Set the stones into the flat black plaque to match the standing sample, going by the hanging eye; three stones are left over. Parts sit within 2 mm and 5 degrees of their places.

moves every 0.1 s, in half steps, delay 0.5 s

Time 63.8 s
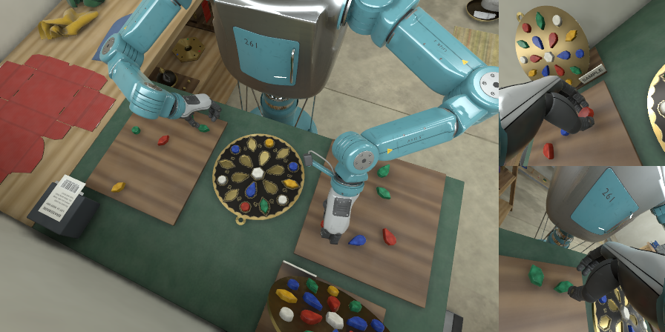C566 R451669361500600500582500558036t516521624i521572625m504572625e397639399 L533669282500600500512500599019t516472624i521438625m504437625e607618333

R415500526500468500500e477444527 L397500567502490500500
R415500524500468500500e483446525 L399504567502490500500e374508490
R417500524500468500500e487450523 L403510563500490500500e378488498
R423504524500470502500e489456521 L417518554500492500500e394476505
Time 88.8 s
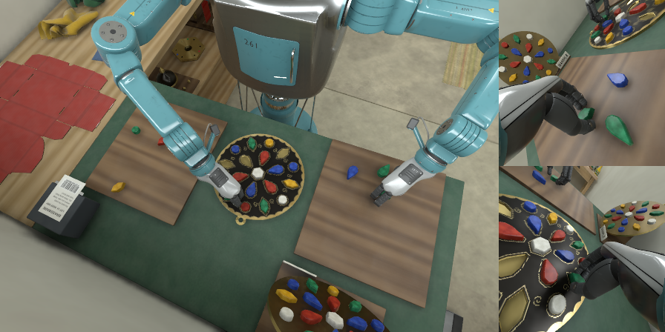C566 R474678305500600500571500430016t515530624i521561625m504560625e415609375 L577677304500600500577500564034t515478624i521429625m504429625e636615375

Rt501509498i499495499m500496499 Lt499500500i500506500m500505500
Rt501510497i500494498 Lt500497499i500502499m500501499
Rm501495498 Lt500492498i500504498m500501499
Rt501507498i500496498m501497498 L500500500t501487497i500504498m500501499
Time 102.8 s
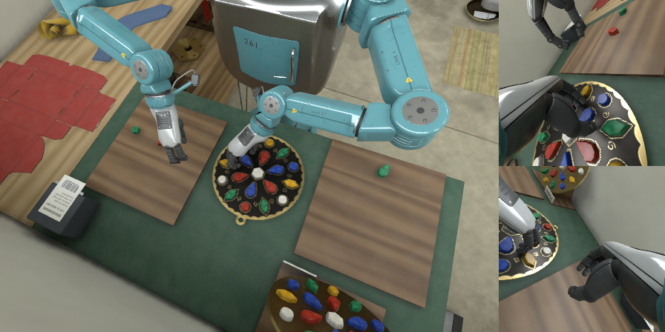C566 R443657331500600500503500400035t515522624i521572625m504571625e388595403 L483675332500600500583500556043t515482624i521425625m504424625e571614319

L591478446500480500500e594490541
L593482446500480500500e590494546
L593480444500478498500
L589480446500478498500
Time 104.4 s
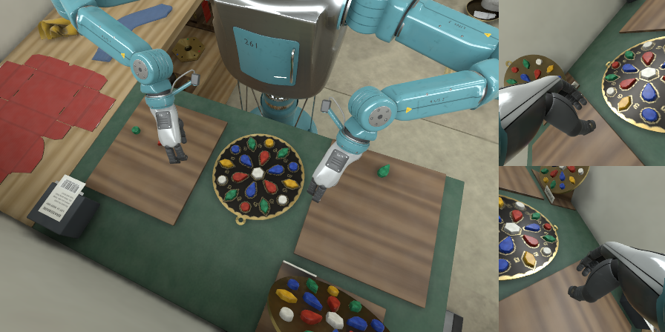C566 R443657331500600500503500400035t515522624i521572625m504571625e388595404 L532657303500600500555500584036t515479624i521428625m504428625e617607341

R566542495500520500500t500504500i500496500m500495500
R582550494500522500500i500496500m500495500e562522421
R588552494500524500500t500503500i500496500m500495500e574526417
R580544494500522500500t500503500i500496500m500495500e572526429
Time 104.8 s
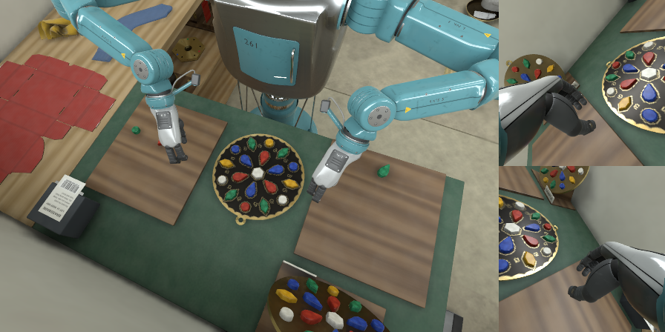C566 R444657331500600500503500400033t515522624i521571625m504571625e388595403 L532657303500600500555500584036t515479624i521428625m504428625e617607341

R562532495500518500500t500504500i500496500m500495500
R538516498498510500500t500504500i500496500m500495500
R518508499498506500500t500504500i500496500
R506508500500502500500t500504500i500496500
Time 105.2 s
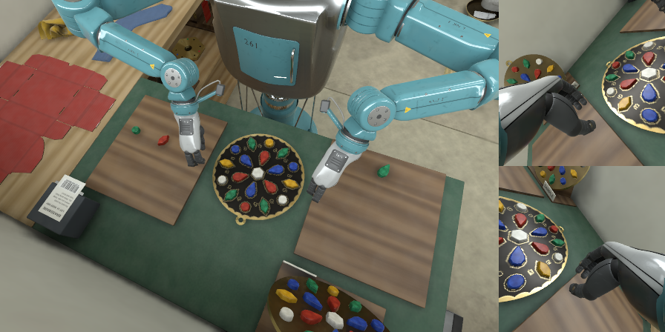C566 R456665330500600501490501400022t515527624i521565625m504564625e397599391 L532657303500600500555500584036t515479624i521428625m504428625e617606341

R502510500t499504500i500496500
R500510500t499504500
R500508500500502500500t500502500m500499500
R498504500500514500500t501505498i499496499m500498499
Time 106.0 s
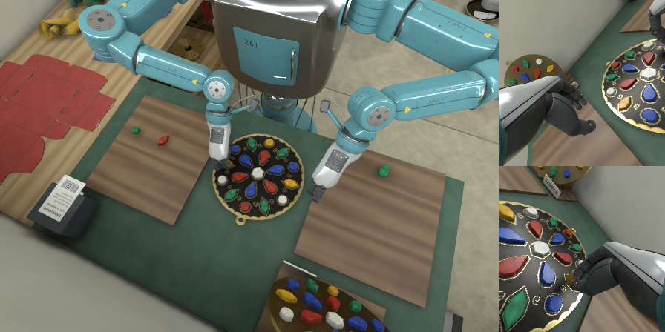C566 R470674329500600501477501403005t515536624i521556625m504556625e410605379 L532657303500600500555500584036t515479624i521428625m504428625e617607341

R496502500500526502500
R496502500500502500500
R498502500500476500500
R500502500500462500500
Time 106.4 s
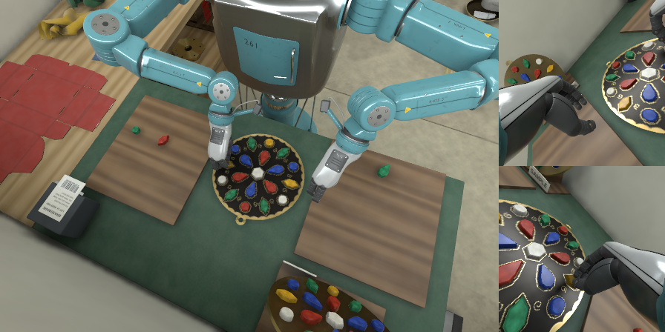C566 R470675329500600501462501407002t515538624i521554625m504555625e413606377 L532657303500600500555500584036t515479624i521428625m504428625e617607341

R502500500500462500500
R504496500
R502492502500500500500
R502494500500508500500e506492496
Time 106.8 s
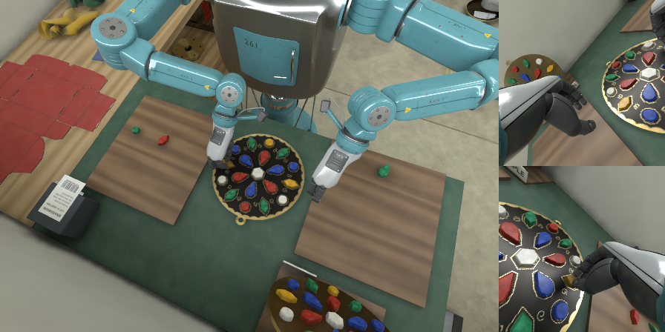C566 R469675329500600501449501414003t515538624i521556625m504556625e416607375 L532657303500600500555500584036t515479624i521428625m504428625e617607341

R502498500500506500500e506494496
R500506500e506500496
R500510500500502500500
hold
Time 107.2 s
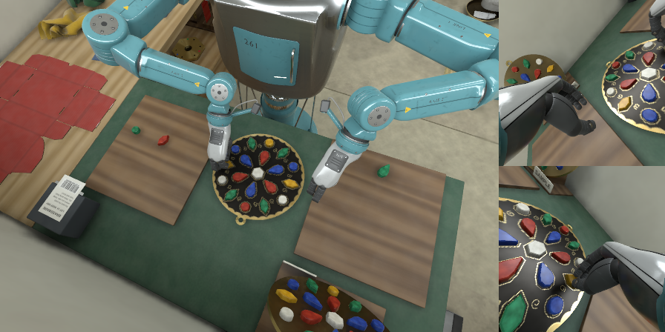C566 R469675329500600501469501405003t515538624i521556625m504556625e411606378 L532657303500600500555500584036t515479624i521428625m504428625e617607341

hold
hold
R500478500t500494500i500506500m500507500
R494454504500498500500t500488500i500512500m501513500
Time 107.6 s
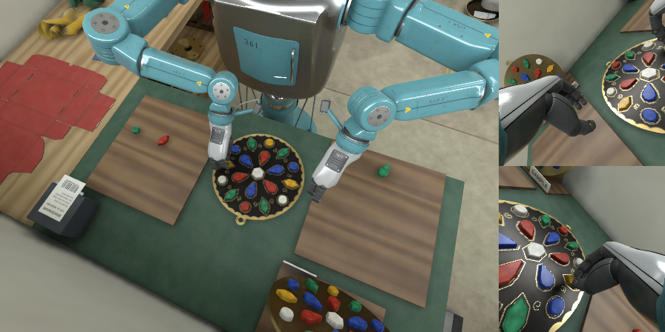C566 R470675329500600501466500406003t515538624i521556625m504556625e412605377 L532657303500600500555500584036t515479624i521428625m504428625e617607341

R465430518500492500500t500485500i500515500m500516500
R434424535500484500500m500510500e427448565
R422436540500482500500e420456578
R432456535500486500500e430474575
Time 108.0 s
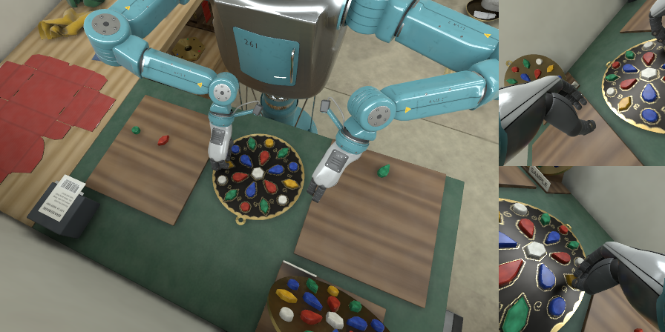C566 R470675329500600501465501406004t515537624i521556625m504556625e413606377 L532657303500600500555500584036t515479624i521428625m504428625e617607341

R461478520502492500500
R488492507502496500500
hold
hold
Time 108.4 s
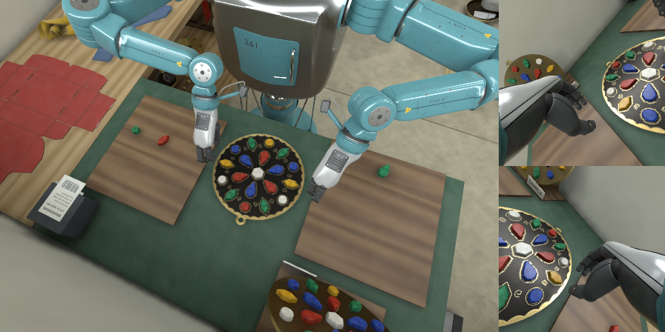C566 R461661333500600500472500404033t515523624i521571625m504571625e404598384 L532657303500600500555500584036t515479624i521428625m504428625e617607341

hold
hold
hold
hold
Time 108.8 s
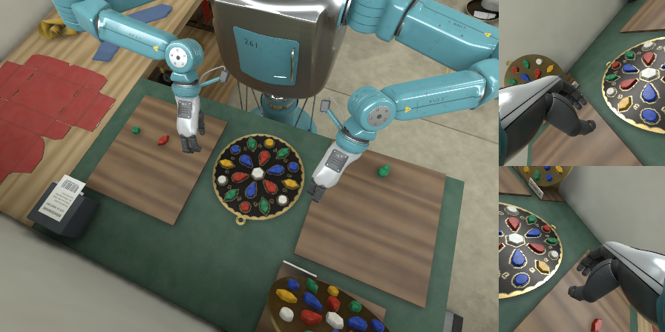C566 R454657337500600501478501403035t515522624i521572625m504572625e395595394 L532657303500600500555500584036t515479624i521428625m504428625e617606341

hold
hold
hold
hold
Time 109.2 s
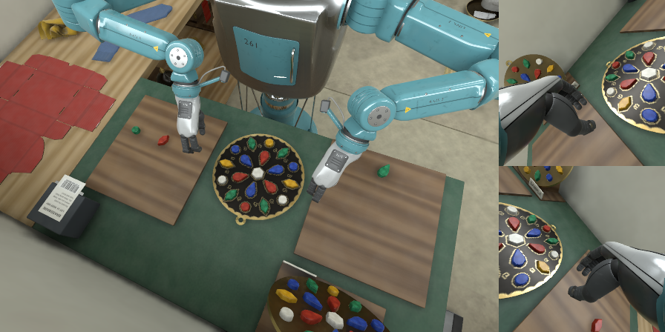C566 R454657337500600501478501403035t515522624i521572625m504572625e395595394 L532657303500600500555500584036t515479624i521428625m504428625e617606341

hold
hold
hold
hold
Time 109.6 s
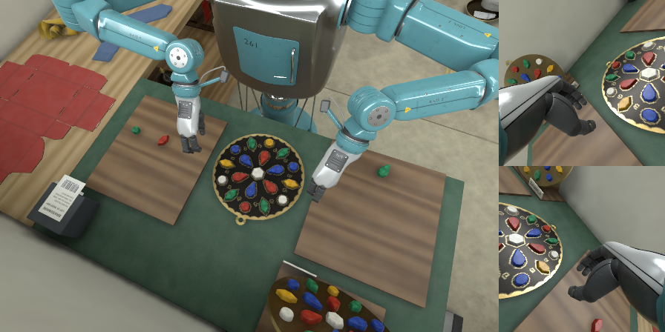C566 R454657337500600501477501403035t515522624i521572625m504572625e395595394 L532657303500600500555500584036t515479624i521428625m504428625e617606341

done
